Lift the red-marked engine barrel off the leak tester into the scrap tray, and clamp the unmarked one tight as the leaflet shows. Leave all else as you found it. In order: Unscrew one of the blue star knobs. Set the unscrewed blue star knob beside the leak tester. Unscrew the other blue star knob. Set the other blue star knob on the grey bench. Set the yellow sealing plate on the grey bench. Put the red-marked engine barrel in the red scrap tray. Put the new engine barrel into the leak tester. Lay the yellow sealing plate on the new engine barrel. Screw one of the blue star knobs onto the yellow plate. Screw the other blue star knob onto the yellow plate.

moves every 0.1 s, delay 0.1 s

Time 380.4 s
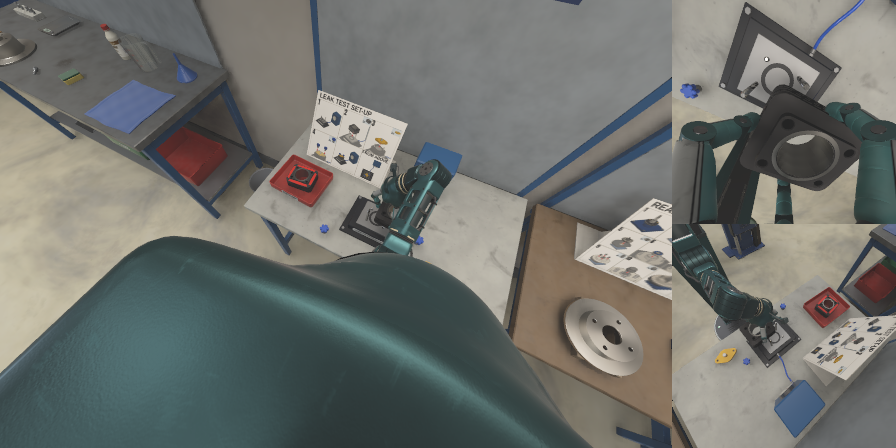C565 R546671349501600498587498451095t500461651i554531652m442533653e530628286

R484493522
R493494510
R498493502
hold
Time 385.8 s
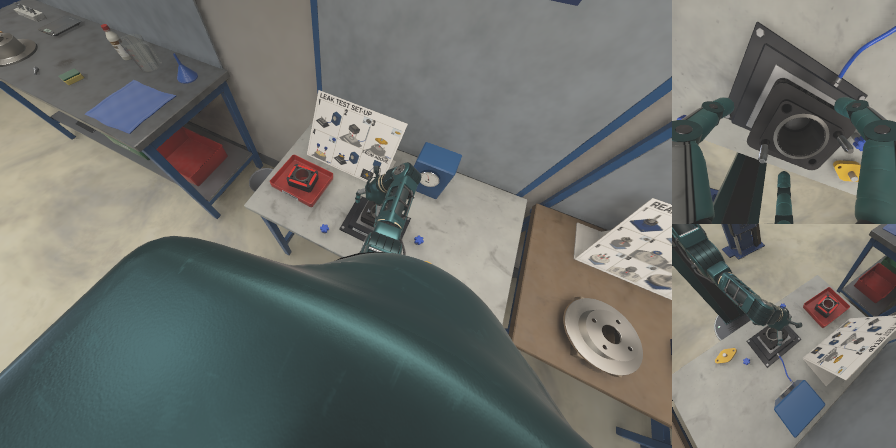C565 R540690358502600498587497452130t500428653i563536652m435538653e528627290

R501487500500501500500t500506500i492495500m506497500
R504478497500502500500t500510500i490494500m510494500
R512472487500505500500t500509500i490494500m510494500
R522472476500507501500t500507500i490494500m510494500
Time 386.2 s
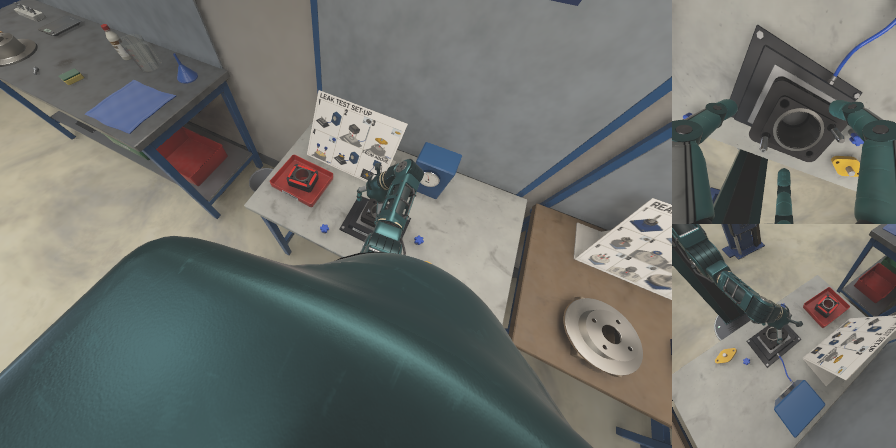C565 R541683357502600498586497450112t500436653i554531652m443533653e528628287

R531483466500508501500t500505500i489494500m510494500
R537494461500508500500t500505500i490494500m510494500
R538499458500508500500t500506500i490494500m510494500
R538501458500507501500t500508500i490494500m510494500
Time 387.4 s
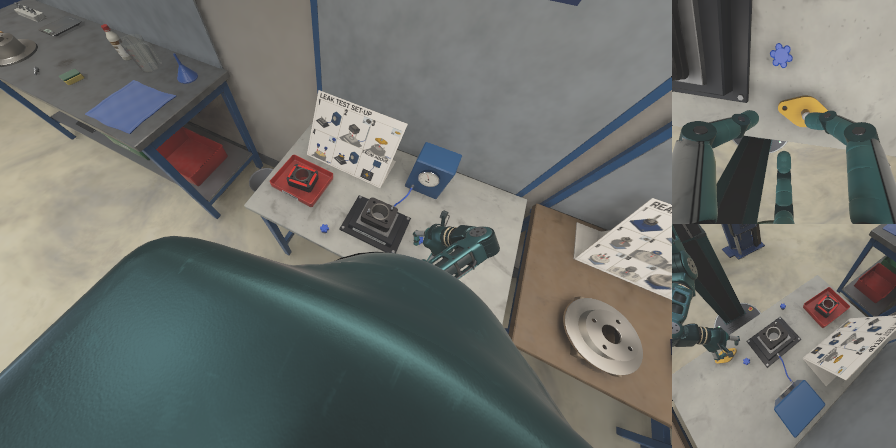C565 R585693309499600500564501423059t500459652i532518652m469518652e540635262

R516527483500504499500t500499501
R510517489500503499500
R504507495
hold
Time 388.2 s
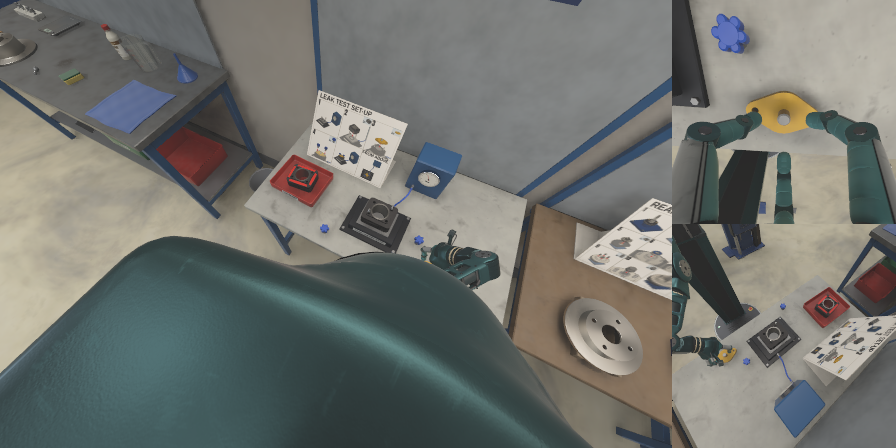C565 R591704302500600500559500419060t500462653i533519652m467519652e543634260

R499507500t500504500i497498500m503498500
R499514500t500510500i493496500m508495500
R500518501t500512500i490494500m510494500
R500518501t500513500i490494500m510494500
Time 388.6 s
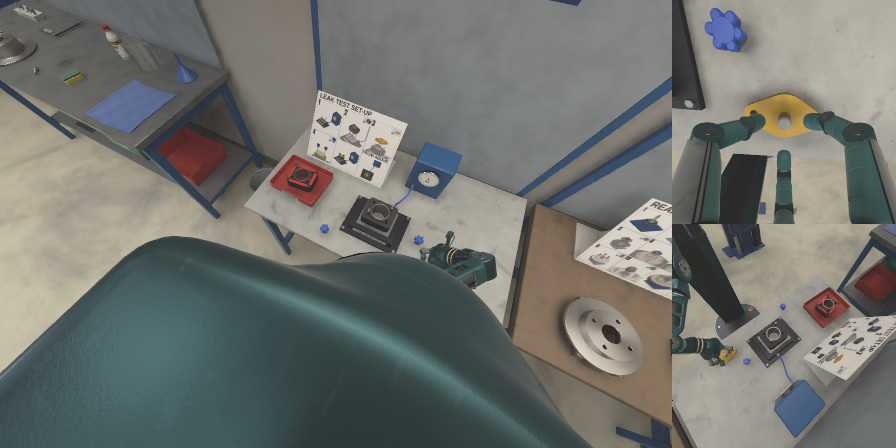C565 R591709303500600500559500419044t500471653i527516652m474515652e544633261

R500517500t500513500i490494500m510494500
R500513500t500512500i490494500m510494500
R500507500t500506500i491495500m509495500
Ri496498500m505497500
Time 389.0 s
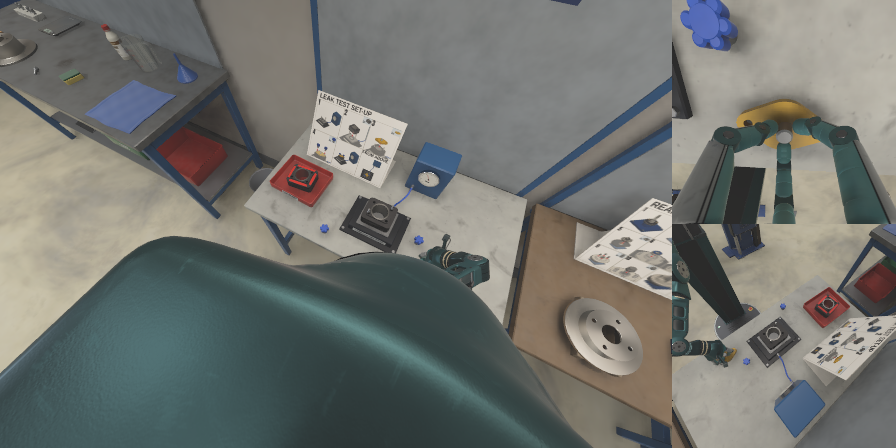C565 R591715303500600500559500419018t500484653i516509653m485509653e546632262

Rt500503499m501499499
Rt500514493i486492491m514492491
R500501500t500523487i474485482m526485482
Rt500525485i471483478m529483478
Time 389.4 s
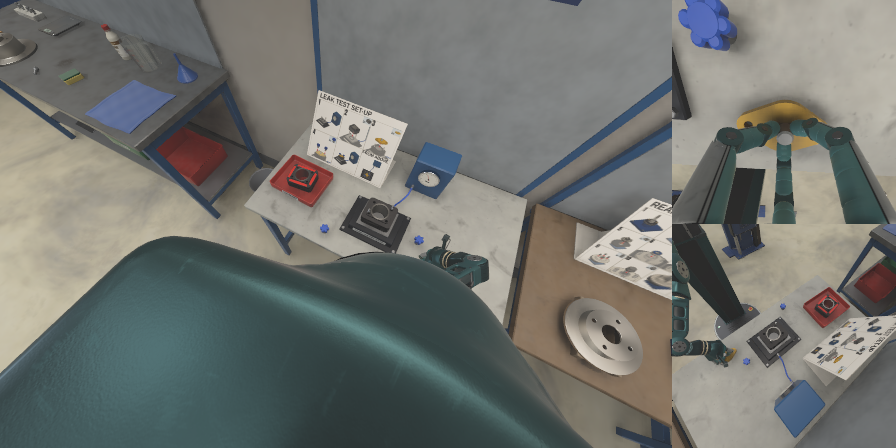C565 R591715303500600500559500419014t500486652i514508652m487508652e546632262

Rt500525484i470483477m530483477
R500498500t500526484i469482476m531482476
R500490500
R500482500i469482475m531482475
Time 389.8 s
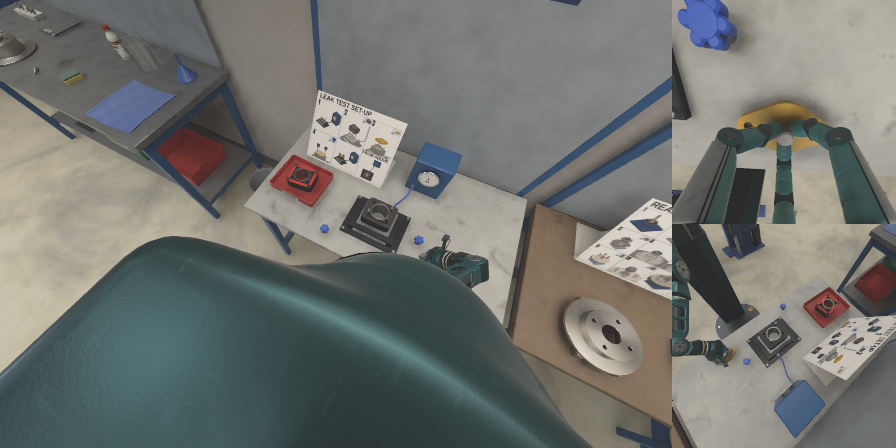C565 R591714302500600500559500419013t500487652i514508652m487507652e545633261

R500480500
R500481500
R500487500
hold
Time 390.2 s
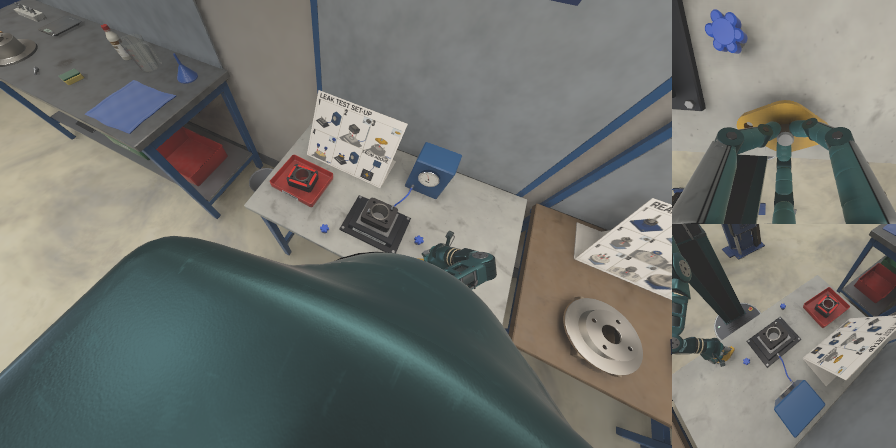C565 R591706303500600500559500419013t500487652i514508651m487507652e543634260

hold
hold
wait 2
R494494506500497500500
R487488514500494500500
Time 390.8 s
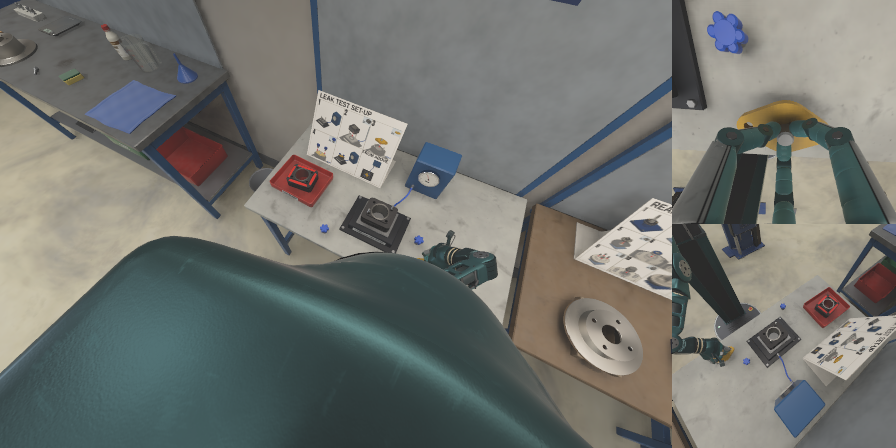C565 R591706303500600500559500420013t500487652i514508651m487507652e543634261

R480481522500491500500
R474476529500489500500
R471474533500487500500
R470473533500487500500
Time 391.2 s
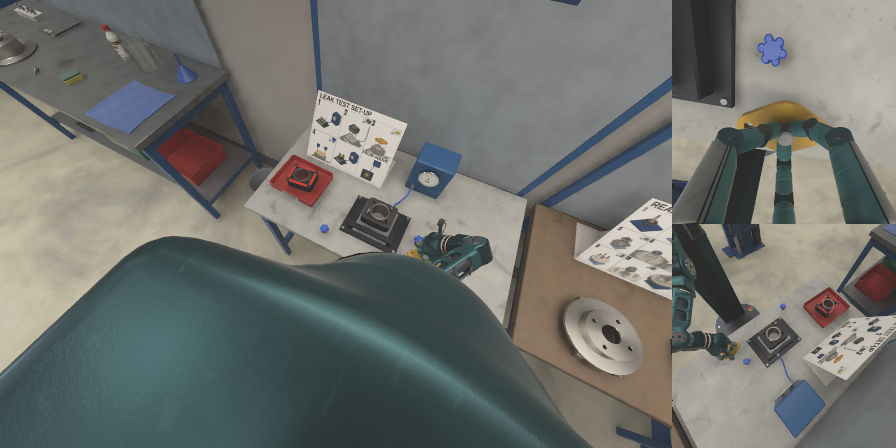C565 R583699312500600500569500427013t500487652i514508651m487507652e539635264

R470473533500487501500
R470473533500487501500
R471473533500487500500
R470474534500487500500
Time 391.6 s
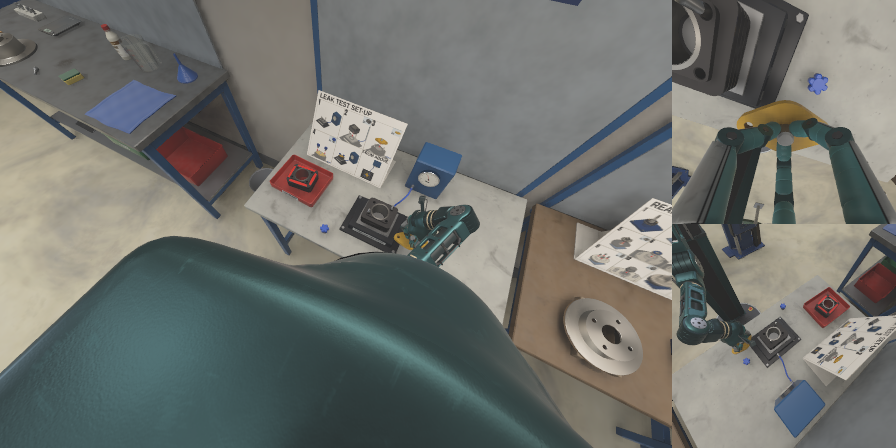C565 R569687326500600500582500443013t500487652i514508651m487507652e536634271

R469476534500487501500
R468479536501487501500
R469486536501487501500
R470492534500488501500
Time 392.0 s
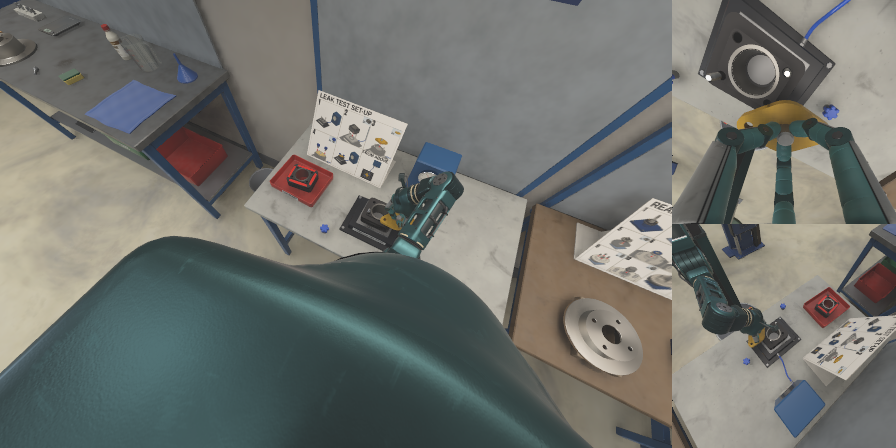C565 R554676344500600500593500463013t500487652i514508651m487507652e534628285

R476496527500490500500
R484498518500494500500
R492499508501497500500
hold
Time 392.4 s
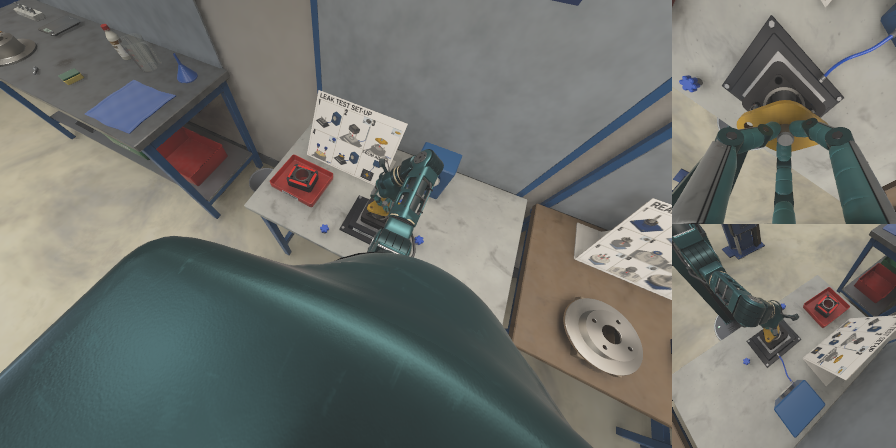C565 R545675354500600499597500475013t500487652i514508651m487507652e532624291

hold
hold
R500499500
hold
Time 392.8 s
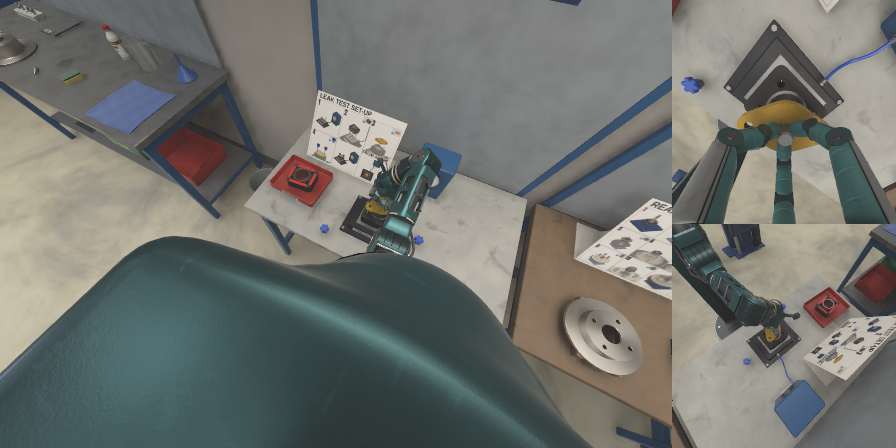C565 R545675354500600500597500475013t500487652i514508651m487507652e532625291

hold
R500503500
R500507500
R500509500
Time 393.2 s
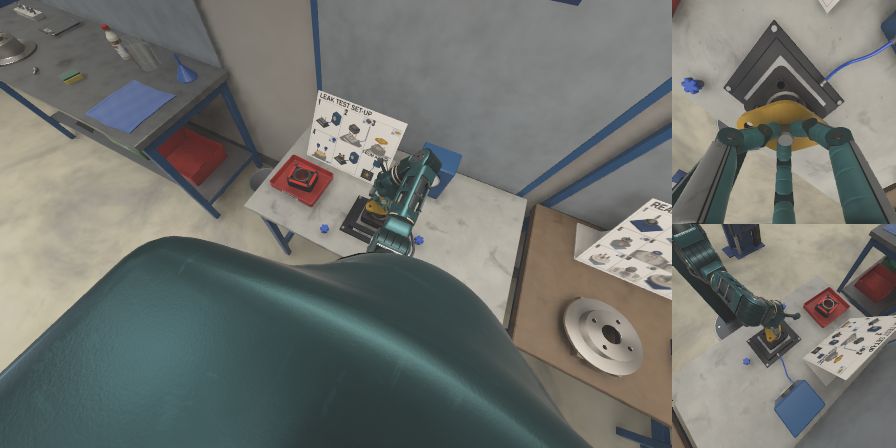C565 R545676354500600500597500475013t500487652i514508651m487507652e532625291

R500509500
R500509500
R500510500
R500511499
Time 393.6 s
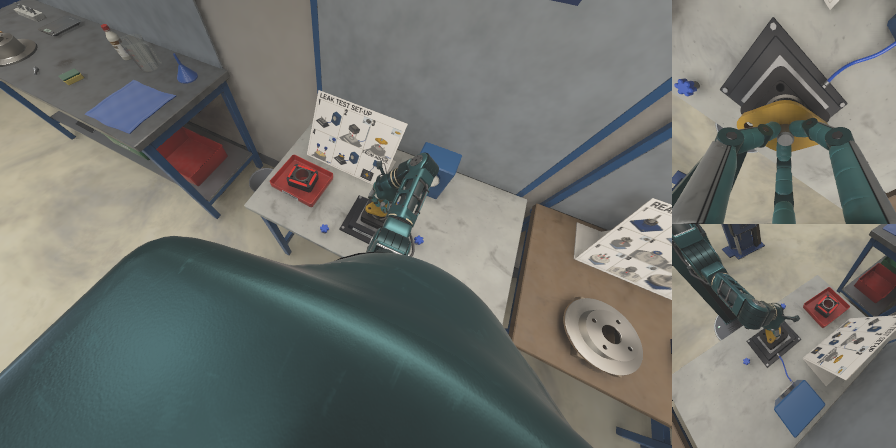C565 R545680355500600500597500475013t500487652i514508651m487507652e532625291

R500511499
R500510499
R500509499
R500505499
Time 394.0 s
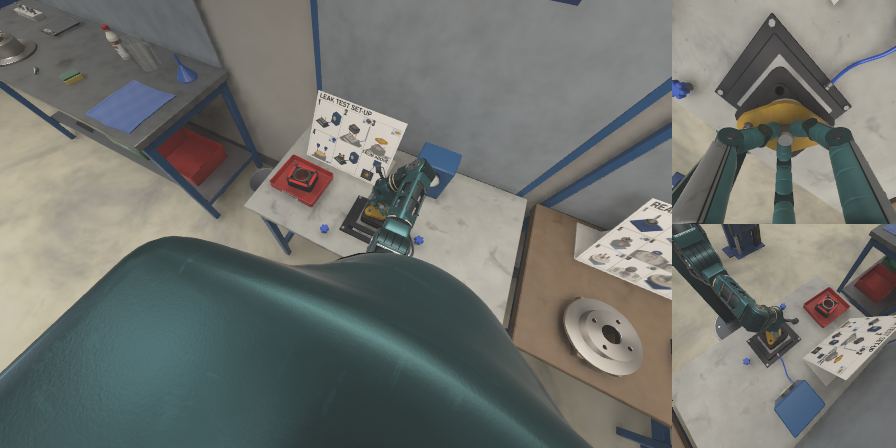C565 R545686354500600500597500475013t500487652i514508651m487507652e532625291

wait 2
R500500499t500513493i482490490m517491490
Rt500501500i499500500m501500500
Rt500499500i501500500m499500500
Rt500499500i501501500m499501500
Rt500499499i501500499m499501499
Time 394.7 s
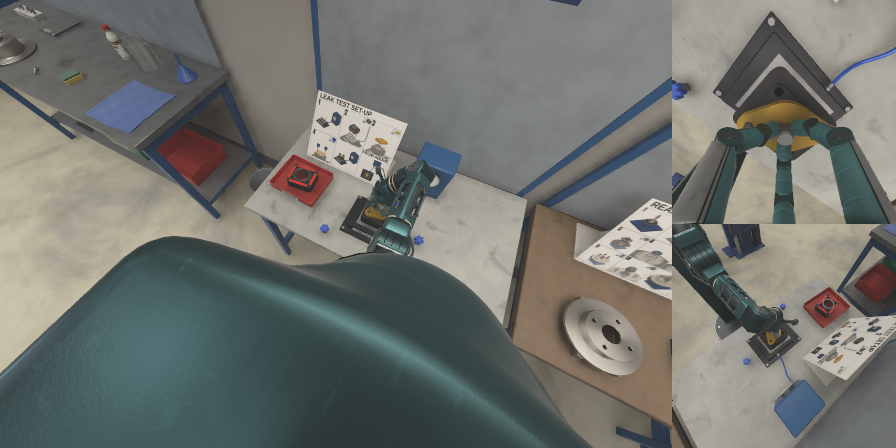C565 R545687355500600500597500475018t500484652i516510652m485509652e532625291

R500500500t500498499i501501499m498501499
Rt500489500i507504500m493504500
Rt500484500i514508500m488507501
Rt500482500i516509500m485509501
Rt500483500i516509500m484509500
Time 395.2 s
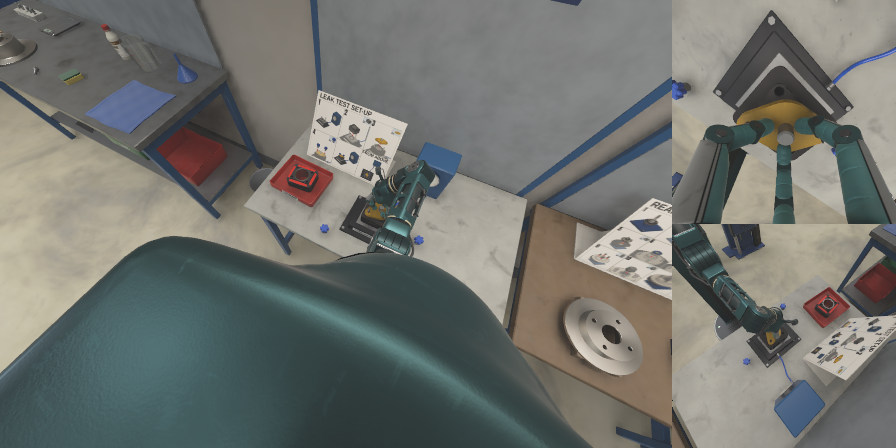C565 R545687354500600500597500475040t500471652i526515652m477513652e532625291

Ri509505500m487507500
hold
Rm497501500
hold
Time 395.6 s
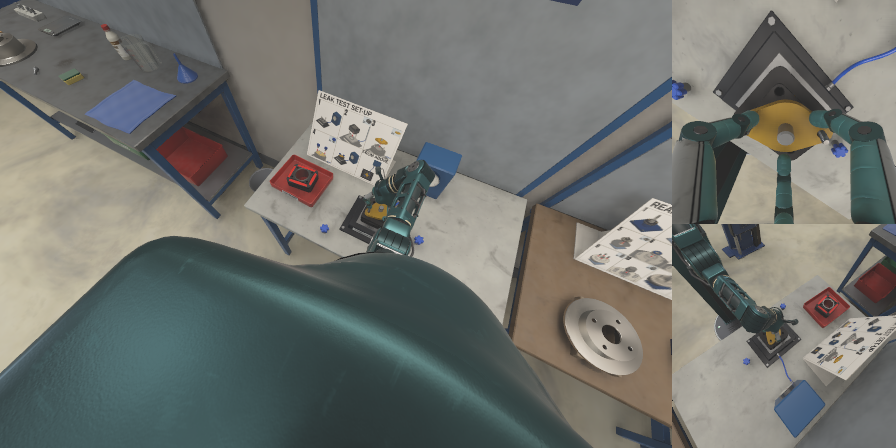C565 R545687355500600500597500475069t500457652i537521652m463521652e532625291

Rm501500500
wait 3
R500494500
R501484500500501501500
R512480504500511501500
R530484510500527500500
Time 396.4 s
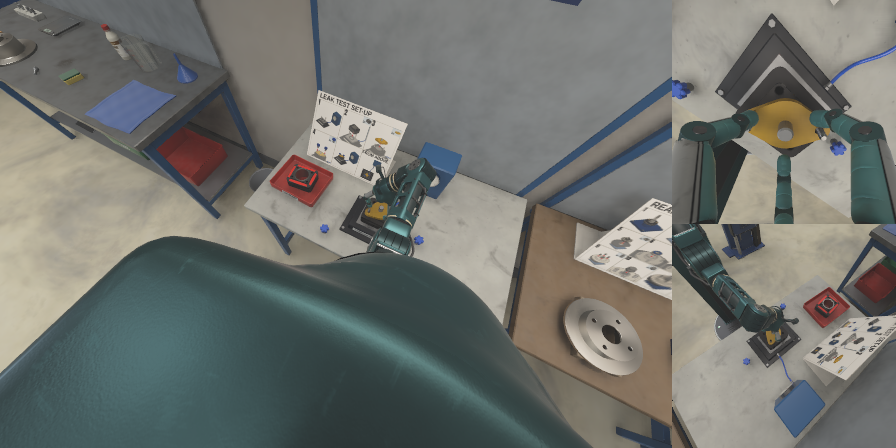C565 R546682355499600500596501473069t500457652i537521652m463521652e533624291

R541494508500540500500
R543505499500546500500
R540516487500547499500
R536524477500547499500
